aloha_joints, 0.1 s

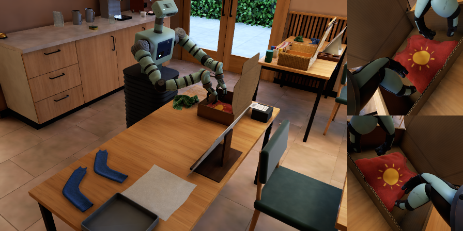R joints 54 26 -37 86 66 -101 67, 566 -85 90, -21 0 -98, 96 20 -20, 29, tips 13 20 105, 18 62 105, 4 61 105. L joints 57 23 -40 83 65 -99 69, 566 54 88, -20 0 -98, -96 21 20, 35, tips 13 -16 105, 17 -63 105, 4 -63 105. Torso joints 224. Base. Camera 1295 -1673 968, -47 73 -50, 83 56 2
[0.998, 0.404, -0.701, 1.455, 1.137, -1.733, 1.211, 0.43, 0.013, -0.016, 0.105, 0.017, -0.063, 0.105, 0.004, -0.063, 0.105, 0.947, 0.453, -0.639, 1.504, 1.158, -1.759, 1.174, 0.36, 0.013, 0.020, 0.105, 0.018, 0.062, 0.105, 0.004, 0.061, 0.105, 0.224, 0.000, 0.000, 0.000]

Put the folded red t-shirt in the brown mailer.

[1.010, 0.417, -0.688, 1.483, 1.160, -1.767, 1.231, 0.44, 0.013, -0.016, 0.105, 0.017, -0.063, 0.105, 0.004, -0.063, 0.106, 0.958, 0.465, -0.630, 1.535, 1.173, -1.790, 1.196, 0.43, 0.013, 0.015, 0.104, 0.018, 0.063, 0.105, 0.004, 0.063, 0.105, 0.224, 0.000, 0.000, 0.000]
